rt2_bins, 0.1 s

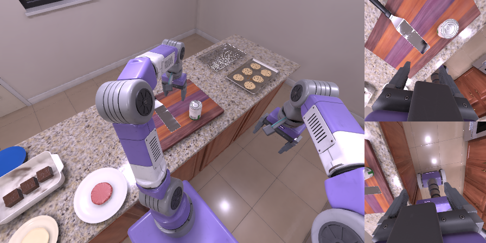R 425 57 344, 0 0 -100, 0 -100 0, 94. L 324 474 307, 2 3 -100, 49 -87 -2, 75. Camera 16 55 839, 37 43 -82, 76 -64 0

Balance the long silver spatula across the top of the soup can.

0 128 128 128 128 128 128 0 128 143 120 129 127 142 62
